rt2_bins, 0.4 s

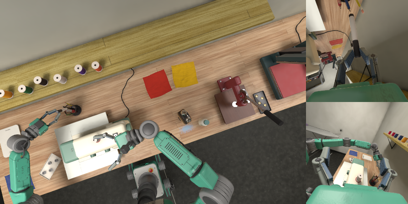R 492 12 531, -16 98 -7, 98 17 5, 116. L 750 275 289, 51 -65 -56, 84 50 19, 17. Base. Camera 558 -230 1241, 10 -2 -99, -29 -96 -1

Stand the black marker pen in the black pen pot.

0 128 128 128 128 128 128 0 128 129 124 128 129 128 255 128 128 128
